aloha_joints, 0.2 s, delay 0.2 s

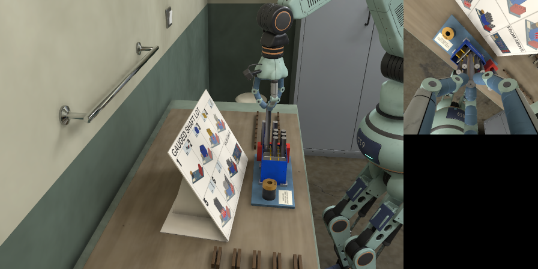R joints -14 20 86 -2 66 109, 502 118 286, 0 0 -100, -8 -100 0, 10, tips 0 -12 146, 11 6 146, -11 7 146. Torso joints 280. Base. Camera 873 1107 750, -15 -87 -47, -98 18 -3
[-0.238, 0.351, 1.500, -0.039, 1.159, 1.898, 0.07, 0.000, -0.012, 0.146, 0.011, 0.006, 0.146, -0.011, 0.007, 0.146, 0.280, 0.000, 0.000, 0.000]

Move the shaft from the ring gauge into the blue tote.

[-0.234, 0.353, 1.528, -0.043, 1.133, 1.896, 0.07, 0.000, 0.007, 0.135, -0.014, -0.008, 0.128, 0.013, -0.007, 0.129, 0.280, 0.000, 0.000, 0.000]
